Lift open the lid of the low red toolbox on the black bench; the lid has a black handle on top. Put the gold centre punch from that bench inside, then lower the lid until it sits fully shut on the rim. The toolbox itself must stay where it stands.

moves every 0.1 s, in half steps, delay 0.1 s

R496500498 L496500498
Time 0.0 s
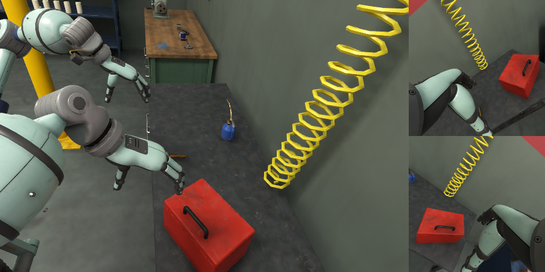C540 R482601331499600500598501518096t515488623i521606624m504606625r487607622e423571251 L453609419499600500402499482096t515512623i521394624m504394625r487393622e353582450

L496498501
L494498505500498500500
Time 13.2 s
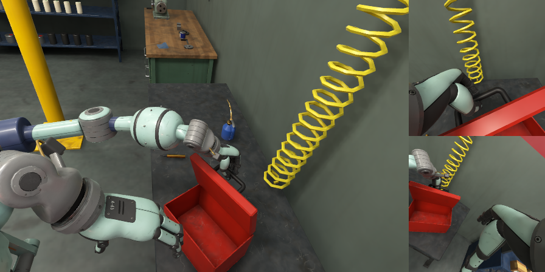C540 R483601300499600500598501518096t515488623i521606624m504606625r487607622e417578226 L539650382519597482423503436000t515460623i521444625m504449624r488450622e429620400

Lt501500500i500499500m500499500
Lt500500499r500498500
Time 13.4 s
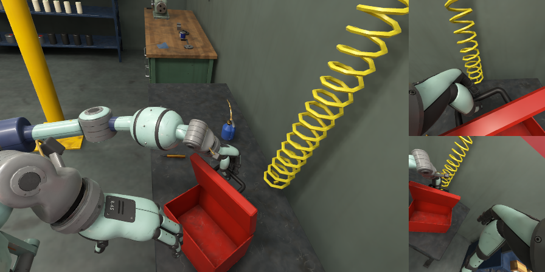C540 R483600300499600500598501518096t515488623i521606624m504606625r487607622e417578226 L538650382519597482423503436000t515461623i522442626m504449624r487449622e429620400

Lt500501499i500499499m500498499r500498500
Lt500505499i500496499m500495499r500495500
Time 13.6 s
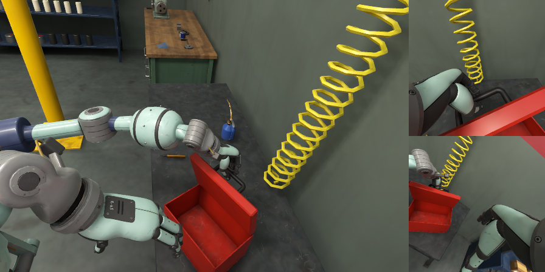C540 R483600300499600500598501518096t515488623i521606624m504606625r487607622e417578226 L538650382519597482423503436001t515461623i522442626m504448624r488448622e429620400

Lt500511501i500491500m500488500r500492499
Lt500514502i499487500m500482501r500488500
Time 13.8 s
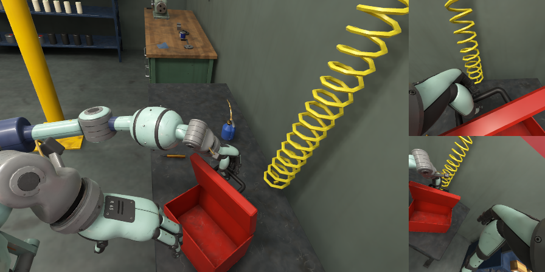C540 R483600300499600500598501518096t515488623i521606624m504606625r487607622e417578226 L538650382519597482423503436006t515464623i522439625m504445623r488445622e429620400

Lt500510501i499492500r500491499
Lt500506501i500497500m500494501r500490500
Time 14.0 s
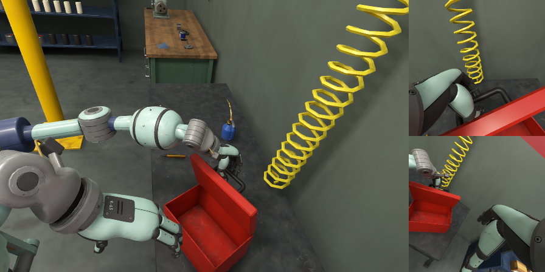C540 R483600300499600500598501518096t515488623i521606624m504606625r487607622e417578226 L538650382519597482423503436025t515472624i521431625m504433624r487438622e429620400

Lt500504500
hold
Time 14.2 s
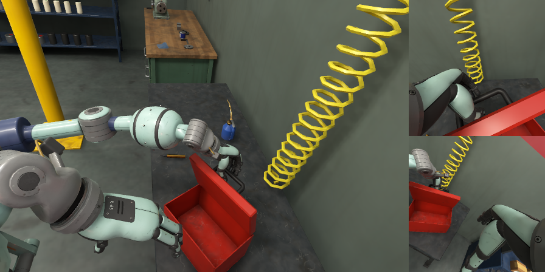C540 R483601300499600500598501518096t515488623i521606624m504606625r487607622e417578226 L538650382519597482423503436030t515474624i521430625m504430625r487433621e429620400

L489498499t500503500i500501500
hold
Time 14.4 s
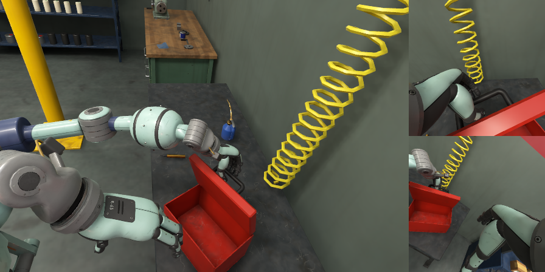C540 R483601300499600500598501518096t515488623i521606624m504606625r487607622e417578226 L538650382519597482423503436030t515475624i521430625m504430625r487430621e429620400

L490498501500500500500t500503501
hold
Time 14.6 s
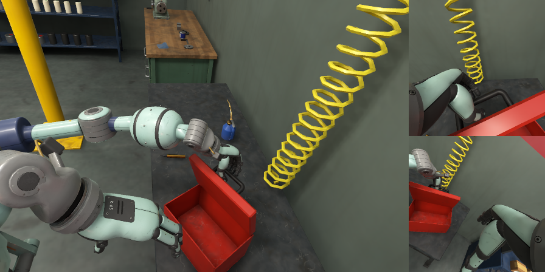C540 R483600300499600500598501518096t515488623i521606624m504606625r487607622e417578226 L539650382519597482423503436031t515476624i521431625m504430625r487430621e429620400

L489498502t500500501
L486488499t500498500
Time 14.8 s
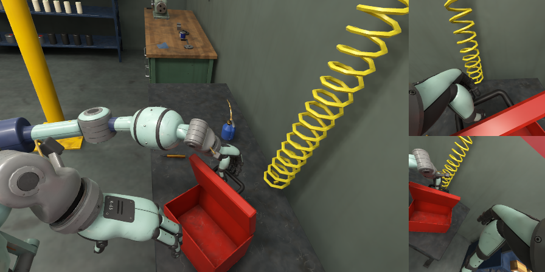C540 R483600300499600500598501518096t515488623i521606624m504606625r487607622e417578226 L539650382518597482423503436032t515478625i521431625m504430625r487430621e429620399

L480470496
L475450490502500496500
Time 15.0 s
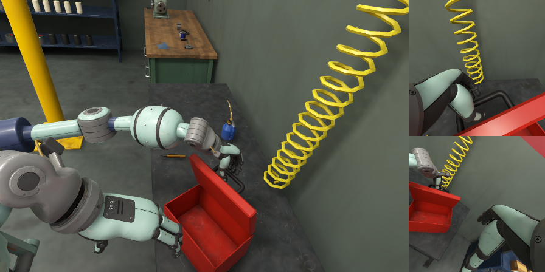C540 R483600300499600500598501518096t515488623i521606624m504606625r487607622e417578226 L539648382518597482423503436031t515477625i521431625m504430625r487430621e429619399

L473436487505500493500
L466432495508498491500e496470490
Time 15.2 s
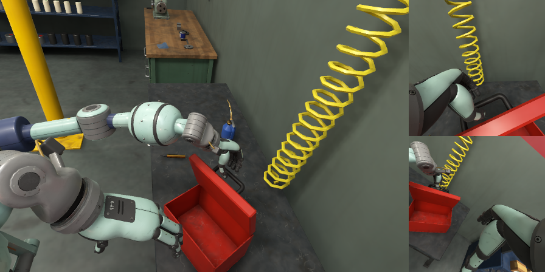C540 R483601300499600500598501518096t515488623i521606624m504606625r487607622e417578226 L537643381520596483423505436031t515476625i521431625m504430625r487430621e428617399

L458438513509496489500e490472516
L453466541506490495500
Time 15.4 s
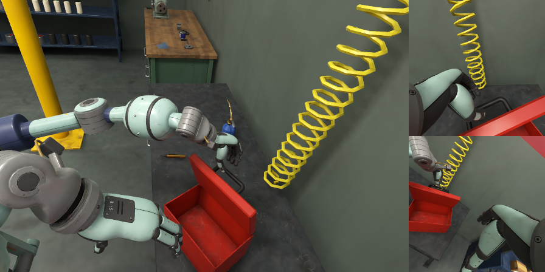C540 R483600300499600500598501518096t515488623i521606624m504606625r487607622e417578226 L535635381524596487424510436031t515476625i521431625m504430625r487430621e427613402

L454508566501484502500
L456536581500480506500
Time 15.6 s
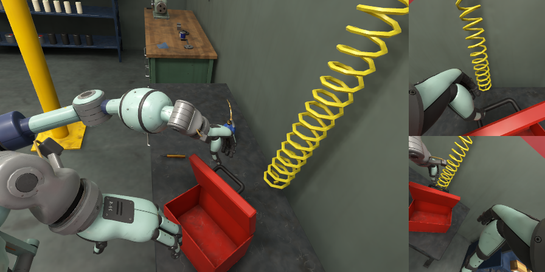C540 R483600300499600501598501518096t515488623i521606624m504606625r487607622e417578226 L530633386526596490427513432031t515476625i521431625m504430625r487430621e425611409

L457546585499480508500
L457546585499480508500
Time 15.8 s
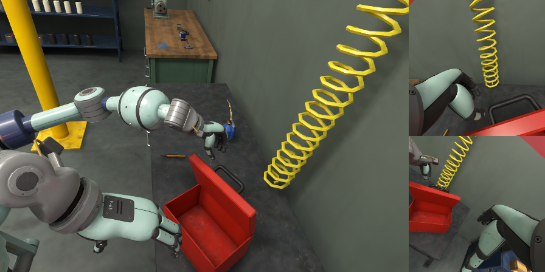C540 R483600301499600500598501518096t515488623i521606624m504606625r487607622e417578226 L526637396525597492433511427031t515476625i521431625m504430625r487430621e422613416

L456546583499480508500e486522533
L453542583500480506500
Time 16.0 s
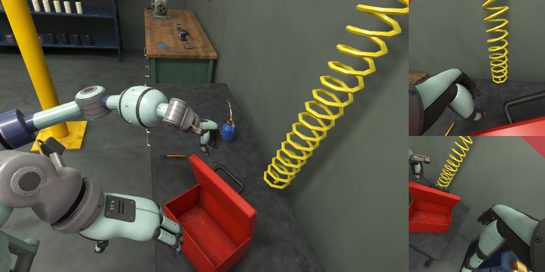C540 R483601300499600500598501518096t515488623i521606624m504606625r487607622e417578226 L522643405522597493438509422031t515476625i521431625m504430625r487430621e420616423

L455540585500480506500
L457544585499478508500
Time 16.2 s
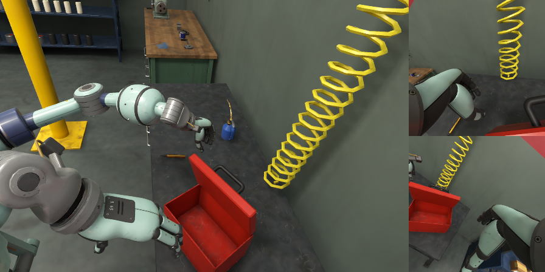C540 R483600300499600500598501518096t515488623i521606624m504606625r487607622e417578226 L517647414521598495444508418031t515476625i521431625m504430625r487430621e416617429

L459544584499478508500
L458544582499480508500
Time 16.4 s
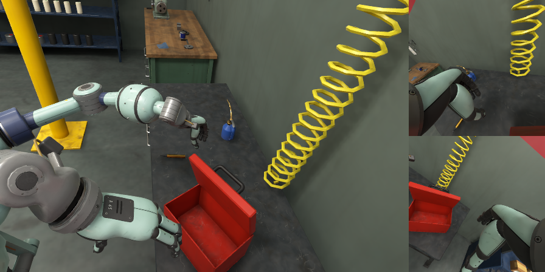C540 R483600301499600500598501518096t515488623i521606624m504606625r487607622e417578226 L513652424518598496451506413031t515476625i521431625m504430625r487430621e413620434

L456546583498480507500e487524519
L456544583500480506500e489518515
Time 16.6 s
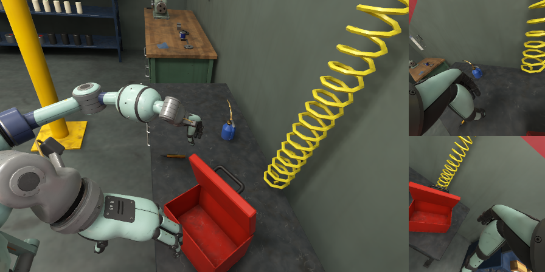C540 R483601300499600500598501518096t515488623i521606624m504606625r487607622e417578226 L509657433516599497457504410031t515476625i521431625m504430625r487430621e410623438

L456544583501480507500
L458548582499478508500
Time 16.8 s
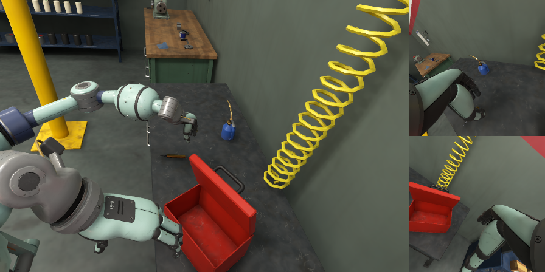C540 R483601300499600500598501518096t515488623i521606624m504606625r487607622e417578226 L504662442514599498464503407031t515476625i521431625m504430625r487430621e406624443

L461552580498478507500
L462558575500480506500
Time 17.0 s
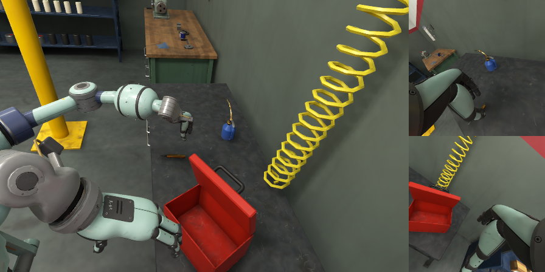C540 R483600300499600500598501518096t515488623i521606624m504606625r487607622e417579227 L500668451511599499472502404031t515476625i521431625m504430625r487430621e404626445

L462562573501480507500
L463568570499480508500
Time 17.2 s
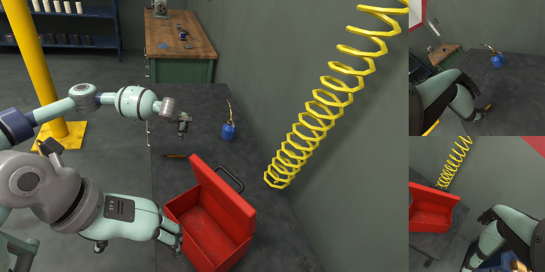C540 R483600300499600500598501518096t515488623i521606624m504606625r487607622e417579227 L496674459509600499479501402031t515476625i521431625m504430625r487430621e401629448

L465572563500480506500e519530486
L469578556500480506500
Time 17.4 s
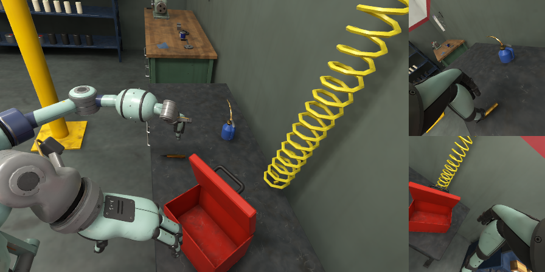C540 R483600300499600500598501518096t515488623i521606624m504606625r487607622e417579227 L493682467506600499486500401031t515476625i521431625m504430625r487430621e400633449

L473582548500480506500
L478584535500480506500
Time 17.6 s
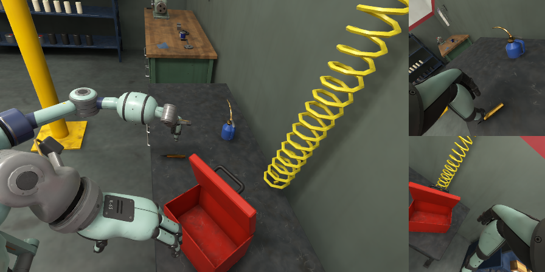C540 R483600300499600500598501518096t515488623i521606624m504606625r487607622e417578226 L490691473504600500494500400031t515476625i521431625m504430625r487430621e399635449

L483578523500482506500
L488568513501488504500
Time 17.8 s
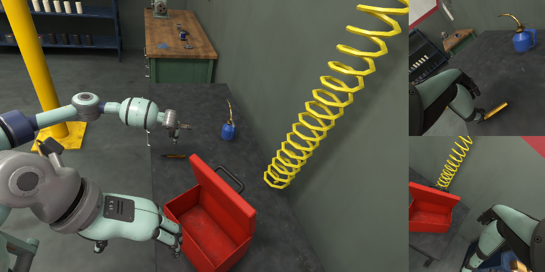C540 R483600300499600500598501518096t515488623i521606624m504606625r487607622e417578226 L488700477501600500501499400031t515476625i521431625m504430625r487430621e401639448

L490558506
L491540502
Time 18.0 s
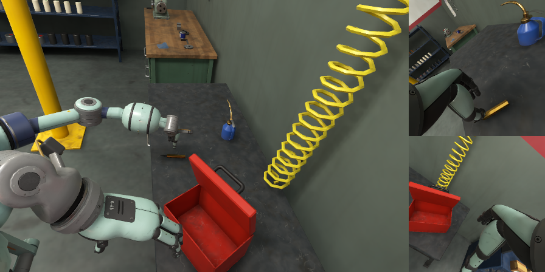C540 R483601300499600500598501518096t515488623i521606624m504606625r487607622e417578226 L487707478500600500505500400031t515476625i521431625m504430625r487430621e403643446

L492518499
hold
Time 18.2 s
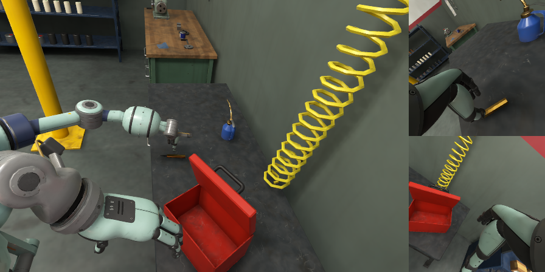C540 R483600300499600500598501518096t515488623i521606624m504606625r487607622e417578226 L487711479500600500505500400031t515476625i521431625m504430625r487430621e403646445

hold
L495496497
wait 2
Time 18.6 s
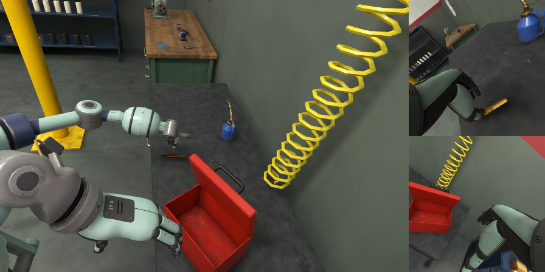C540 R483600300499600500598501518096t515488623i521606624m504606625r487607622e417578226 L487712478500600500505500400031t515476625i521431625m504430625r487430621e403646445

L497496497
hold
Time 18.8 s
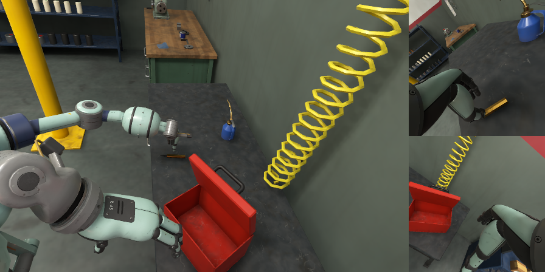C540 R483600300499600500598501518096t515488623i521606624m504606625r487607622e417578226 L487711478500600500505500400031t515476625i521431625m504430625r487430621e403646445

hold
hold
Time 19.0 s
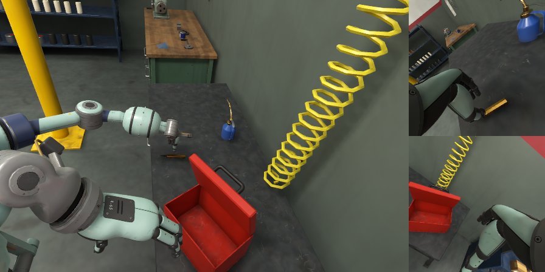C540 R483600300499600500598501518096t515488623i521606624m504606625r487607622e417578226 L487711478500600500505500400031t515476625i521431625m504430625r487430621e403646445

L495524497t500503499i500497500m500497500r500497500
L496550495
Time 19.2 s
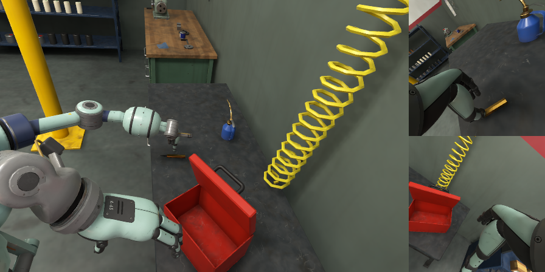C540 R483600300499600500598501518096t515488623i521606624m504606625r487607622e417578226 L488712478500600500505500400031t515476625i521431625m504430625r487430621e403646445

L496558495498502501500t500502500
L495552497
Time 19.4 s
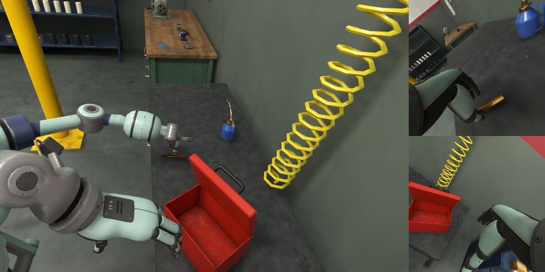C540 R483600300499600500598501518096t515488623i521606624m504606625r487607622e417578226 L488718478500600500505500400035t515478624i521428625m504428625r487428622e405649443

L493542495
L490530495
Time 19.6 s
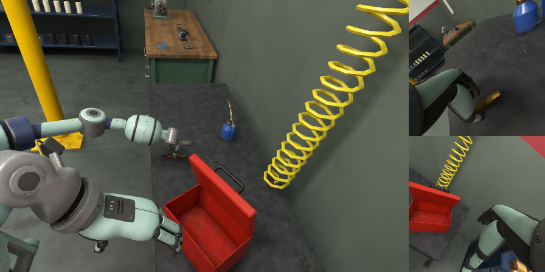C540 R483601300499600500598501518096t515488623i521606624m504606625r487607622e417578226 L488724478499600499504499400036t515479624i521428625m504428625r487427622e406652441

L490514495
hold
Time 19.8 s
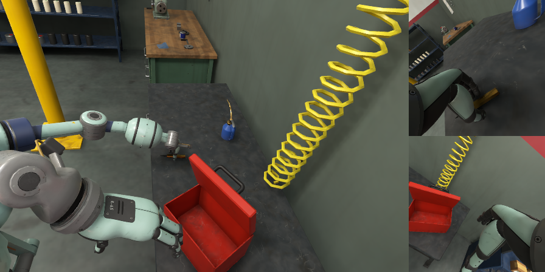C540 R483600300499600500598501518096t515488623i521606624m504606625r487607622e417578226 L488727478499600499504499400036t515479624i521428625m504428625r487427622e407654439

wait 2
Lt500496500i500503500m500503500r500503500
Lt500494500i500504500m500505500r500505500
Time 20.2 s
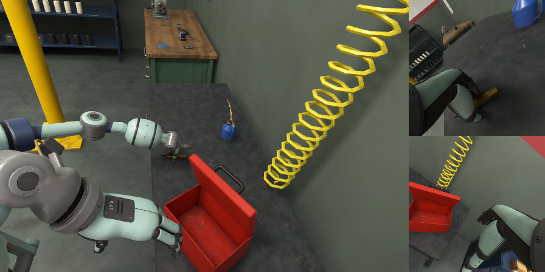C540 R483600300499600500598501518096t515488623i521606624m504606625r487607622e417578226 L488728478499600499504500400036t515478624i521428625m504428625r487427622e407654439

Li500504500r500505500
Lt500495500i500504500m500505500r500505500
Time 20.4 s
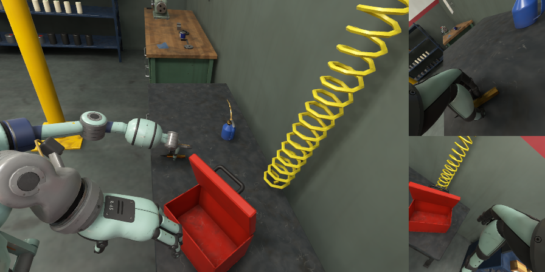C540 R483600300499600500598501518096t515488623i521606624m504606625r487607622e417578226 L488728478499600499504500400028t515474624i521431625m504431625r487431622e407654439

Lt500496500i500504500m500505500r500505500
Lt500496500i500504500m500505500r500505500
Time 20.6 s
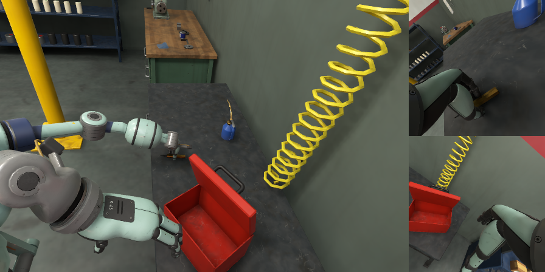C540 R483600300499600500598501518096t515488623i521606624m504606625r487607622e417578226 L488728478499600499504500400023t515472624i521433625m504434625r487434622e407654439

Lt500496500i500504500m500505500r500505500
Lt500496500i500504500m500505500r500505500
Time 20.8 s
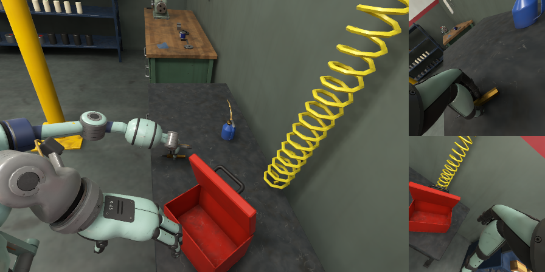C540 R483600300499600500598501518096t515488623i521606624m504606625r487607622e417578226 L488728478499600499504500400018t515470624i521436625m504437625r487437622e407654439

Lt500501500i500504500m500505500r500505500
Li500504500m501500500r500505500
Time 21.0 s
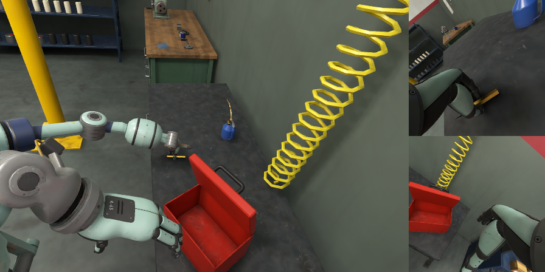C540 R483600300499600500598501518096t515488623i521606624m504606625r487607622e417578226 L488728478499600499504500400015t515468625i521438625m504439625r487440622e407654439

Li500505500r500505500
Li500505500m500498500r500505500
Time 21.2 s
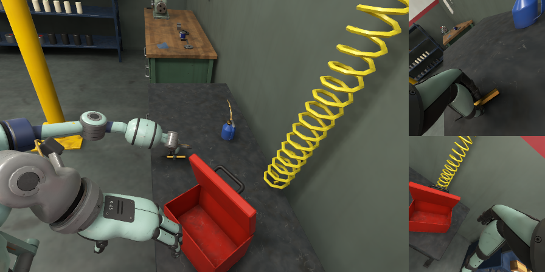C540 R483600300499600500598501518096t515488623i521606624m504606625r487607622e417578226 L488728478499600500504500400016t515471625i521440625m504440625r487443622e407654439

Lt500498500i500501500m499500500r500501500
Lt500489497i499502498m500503499r500501499
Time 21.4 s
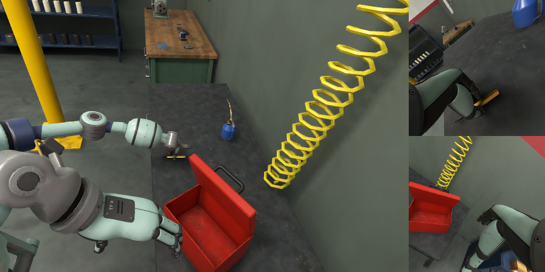C540 R483600300499600500598501518096t515488623i521606624m504606625r487607622e417578226 L488727478499600500504500400016t515472625i521442626m504439625r487445622e407654439

Lt501481494i499506497m500505498r500501499
Lt502477492i499510496m501506498r501503499
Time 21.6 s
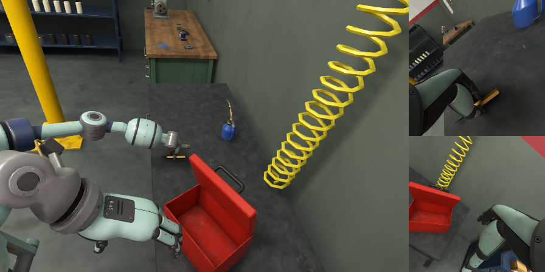C540 R483600300499600500598501518096t515488623i521606624m504606625r487607622e417578226 L488728478499600499504500400014t515469624i521441625m504441625r487444622e407654439

L490486495t501481494i500512496e526496472
L492466494i500513495
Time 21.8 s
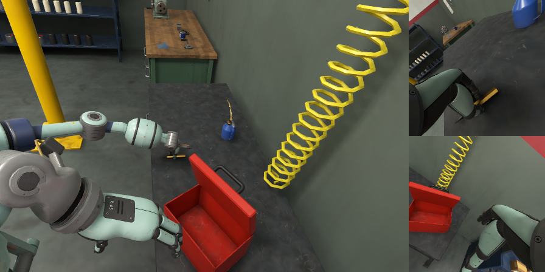C540 R483600300499600500598501518096t515488623i521606624m504606625r487607622e417578226 L488728478499600499504499400012t516467624i521440625m504441625r487444622e407654439

L493444495500502497500r500504498
L493430492499508498500
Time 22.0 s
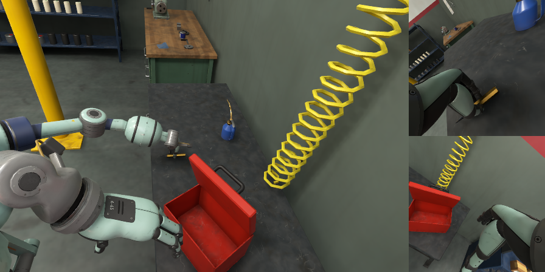C540 R483601300499600500598501518096t515488623i521606624m504606625r487607622e417579226 L488724478500600500504500400012t516468624i522441625m505441625r488445622e406652440

L492420488498514501500r500503499
L494410478497520503500
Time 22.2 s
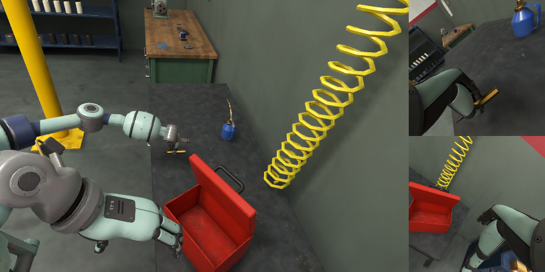C540 R483600300499600500598501518096t515488623i521606624m504606625r487607622e417579227 L488716477500600499500499400012t516468624i522441625m505442625r487446621e404648444

L495406467496522501500
L495410454496524501500e507462502
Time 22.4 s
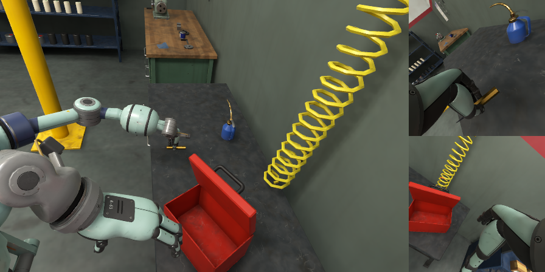C540 R483600301499600500598501518096t515488623i521606624m504606625r487607622e417578227 L488706474499600498492498400012t516468624i522441625m505442625r487446621e401644447

L494416441494524502500
L492422430494524502500
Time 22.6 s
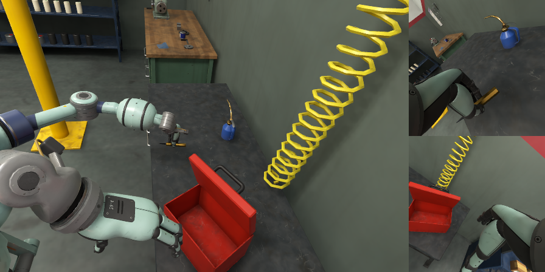C540 R483600301499600500598501518096t515488623i521606624m504606625r487607622e417578227 L488697469498600497483497401012t516468624i522441625m505442625r487446621e398639450

L493434419494526502500
L493446413494526502500
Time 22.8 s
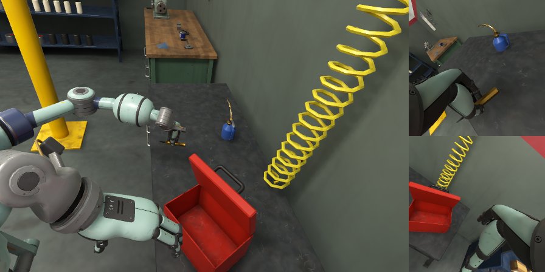C540 R483600300499600500598501518096t515488623i521606624m504606625r487607622e417578227 L487689461497600495474494403012t516468624i522441625m505442625r487446621e396636452

L494458407496524501500
L492468403496524501500e530488477
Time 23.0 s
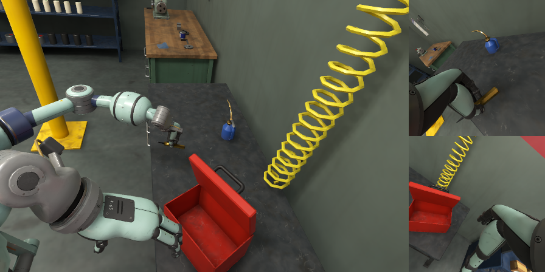C540 R483600300499600500598501518096t515488623i521606624m504606625r487607622e417578227 L487684452496600494465493407012t516468624i522441625m505442625r487446621e396634452

L493476397494526502500
L491482399495526504500
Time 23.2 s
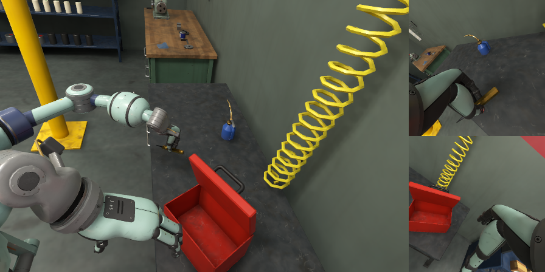C540 R483600300499600500598501518096t515488623i521606624m504606625r487607622e417578227 L486681441495600493457491410012t516468624i522441625m505442625r487446621e396632452

L493488397495524504500
L493494397494524502500
